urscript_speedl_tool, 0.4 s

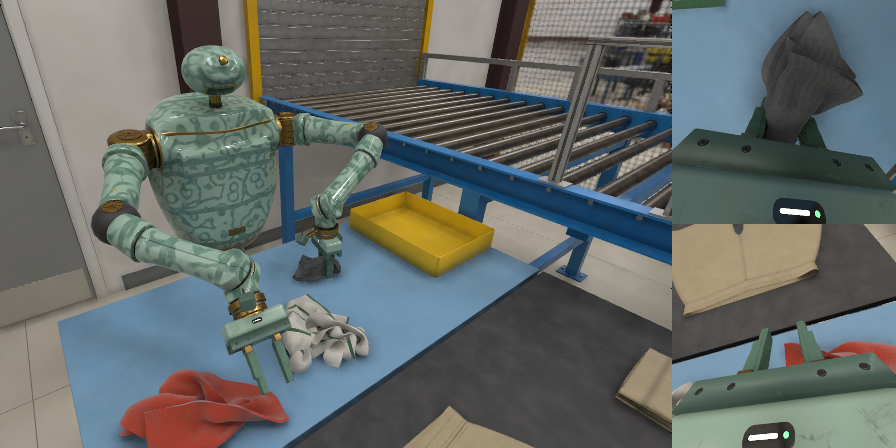R -89 548 458, 43 63 -65, -83 0 -55, 36. L -13 642 938, 0 100 0, -44 0 90, 36. Base. Camera 655, 1 46 89, 100 -3 0

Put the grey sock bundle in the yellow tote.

speedl(in_tool([0.000, 0.000, 0.000, 0.00, 0.00, 0.00]), a=5) # right
rq_move(172) # right
speedl(in_tool([-0.002, 0.002, 0.000, -0.01, 0.00, 0.00]), a=5) # left
rq_move(204) # left
set_base([0.000, 0.000, 0.000])
